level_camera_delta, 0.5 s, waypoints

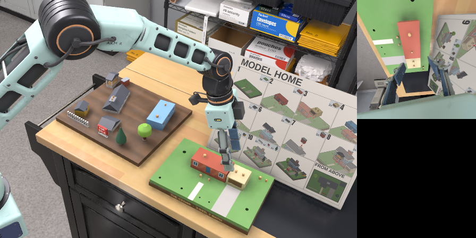R 189 756 720, 29 95 -11, 33 1 94, 74. Base. Camera 865, 4 66 75, 100 -6 0

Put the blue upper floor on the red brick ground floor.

R418491594502432509499
